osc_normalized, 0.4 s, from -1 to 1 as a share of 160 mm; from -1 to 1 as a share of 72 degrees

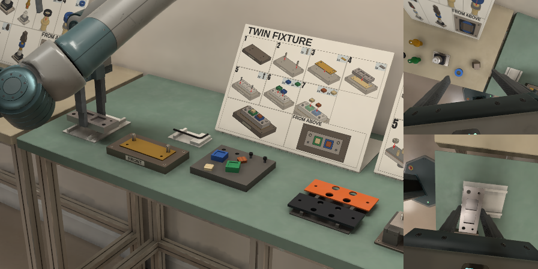R 456 -245 53, 0 0 -100, 89 -45 0, 56. L 673 36 283, 0 0 -100, 0 -100 0, 128. Camera -1098 -820 817, 88 16 -45, 17 -98 -1

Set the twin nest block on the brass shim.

[-0.118, -0.216, 0.108, 0.002, -0.001, -0.570, 0.28, -0.003, 0.001, 0.002, 0.000, 0.000, 0.000, -1.00]
